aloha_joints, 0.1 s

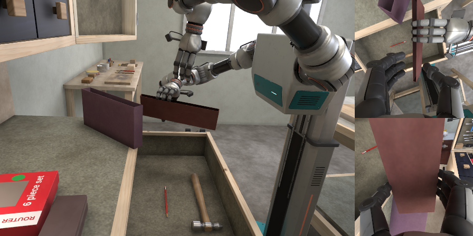R joints 51 44 -65 106 -86 29 143, 538 -10 1024, 31 88 -37, 6 37 93, 91, tips 0 -57 145, 23 52 147, 0 52 147, -23 52 147. L joints 123 23 -106 101 -66 78 -40, 469 43 1173, 12 -5 -99, -39 -92 0, 38, tips 0 29 145, 23 -27 146, 0 -27 146, -23 -27 146. Torso joints 730. Camera 585 941 1337, -10 -93 -35, -99 9 6
[2.152, 0.399, -1.853, 1.755, -1.154, 1.366, -0.705, 0.30, 0.000, 0.029, 0.145, 0.023, -0.027, 0.146, 0.000, -0.027, 0.146, -0.023, -0.027, 0.146, 0.883, 0.769, -1.139, 1.850, -1.508, 0.506, 2.489, 0.72, 0.000, -0.057, 0.145, 0.023, 0.052, 0.147, 0.000, 0.052, 0.147, -0.023, 0.052, 0.147, 0.730]

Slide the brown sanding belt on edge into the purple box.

[2.143, 0.393, -1.856, 1.765, -1.174, 1.344, -0.693, 0.30, 0.000, 0.029, 0.145, 0.023, -0.027, 0.146, 0.000, -0.027, 0.146, -0.023, -0.027, 0.146, 0.753, 0.748, -1.044, 1.845, -1.350, 0.409, 2.286, 0.61, 0.000, -0.030, 0.144, 0.023, 0.036, 0.147, 0.000, 0.036, 0.147, -0.023, 0.037, 0.147, 0.730]
